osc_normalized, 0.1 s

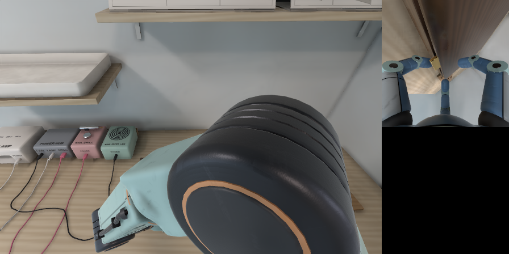R 354 186 849, 44 -57 -69, 46 -51 72, 53, tips 0 -34 136, 30 17 135, -30 17 136. Base. Head -8 40. Camera 68 198 1407, 76 -11 -64, -14 -99 0

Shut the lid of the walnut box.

[-0.003, -0.003, -0.025, 0.015, -0.005, 0.001, 0.26, 0.000, 0.000, 0.000, 0.000, 0.000, 0.000, 0.000, 0.000, 0.000, 0.000, 0.000, 0.000, 0.000, 0.000]
